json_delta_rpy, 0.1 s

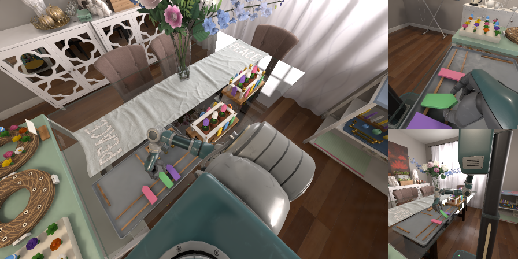R 314 -24 57, -51 2 -86, 4 100 0, 19, tips 15 23 125, 15 70 126, 7 44 73, -10 40 65, -21 39 58. Base. Head -46 60. Camera 98 -50 755, 34 -36 -87, -72 -69 0

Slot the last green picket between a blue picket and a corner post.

{"arm": {"position": {"x": -1.9, "y": 0.4, "z": 2.0}, "grip": 0.17}}
